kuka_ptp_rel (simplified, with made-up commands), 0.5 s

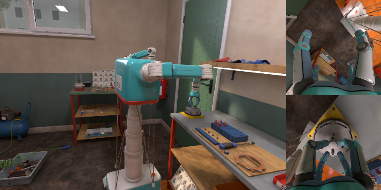R joints 86 32 -90 80 -86 72 -20, 501 -100 97, 0 0 -100, -12 -99 0, 34, tips 0 -24 123, 23 0 123, 0 24 123, -23 0 123. L joints 52 93 -20 129 -65 106 -34, 299 363 330, 0 0 -100, 0 -100 0, 126, tips 0 73 123, 73 0 123, 0 -73 123, -73 0 123. Torso joints 469. Base. Camera -366 -1096 482, 36 90 -24, 93 -36 3

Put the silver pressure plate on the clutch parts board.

R: PTP_REL {A1 -1.79, A2 -1.30, A3 -0.91, A4 -1.43, A5 -1.36, A6 -1.65, A7 -0.21}
R: GRIP(34.3)
